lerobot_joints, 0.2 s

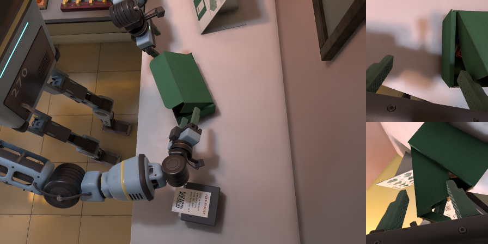R joints 78 11 -50 50 110 -70 44, 605 17 131, -7 92 -40, -54 -37 -76, 60. L joints 72 52 -61 131 50 -103 91, 420 254 122, 31 15 -94, 42 -91 -1, 100. Torso joints 456. Base. Camera 736 -255 1005, -16 27 -95, 96 27 -9
{"right_j1.pos": 77.9, "right_j2.pos": 11.2, "right_j3.pos": -50.3, "right_j4.pos": 50.1, "right_j5.pos": 110.3, "right_j6.pos": -69.7, "right_j7.pos": 44.3, "right_grip.pos": 54, "left_j1.pos": 71.7, "left_j2.pos": 52.5, "left_j3.pos": -61.2, "left_j4.pos": 131.2, "left_j5.pos": 50.1, "left_j6.pos": -103.4, "left_j7.pos": 90.7, "left_grip.pos": 91, "t1.pos": 455.6, "forward.pos": 0.0, "left.pos": 0.0, "turn_left.pos": 0.0}

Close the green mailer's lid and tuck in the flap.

{"right_j1.pos": 79.0, "right_j2.pos": 9.8, "right_j3.pos": -50.3, "right_j4.pos": 46.6, "right_j5.pos": 110.3, "right_j6.pos": -71.0, "right_j7.pos": 41.7, "right_grip.pos": 54, "left_j1.pos": 71.6, "left_j2.pos": 52.5, "left_j3.pos": -61.1, "left_j4.pos": 131.2, "left_j5.pos": 50.1, "left_j6.pos": -103.4, "left_j7.pos": 90.7, "left_grip.pos": 91, "t1.pos": 455.6, "forward.pos": 0.0, "left.pos": 0.0, "turn_left.pos": 0.0}
